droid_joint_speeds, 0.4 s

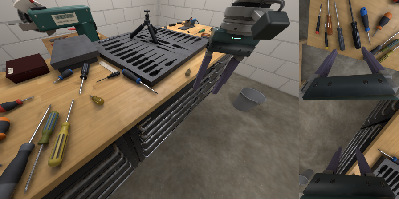R joints -28 73 10 121 76 -82 86, 207 -322 86, -5 14 -99, 87 49 3, 43. L joints 54 53 -53 86 68 -91 -130, 388 298 124, 8 -3 -100, 42 -91 6, 80. Torso joints 741. Camera 157 -53 283, 48 -44 -76, -68 -74 0

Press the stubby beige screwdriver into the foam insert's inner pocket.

[0.82, 0.02, -0.71, -0.41, 0.17, -0.19, -0.89, 0.46, 0.00, 0.00, 0.00, 0.00, 0.00, 0.00, 0.00, 0.00, 0.000]
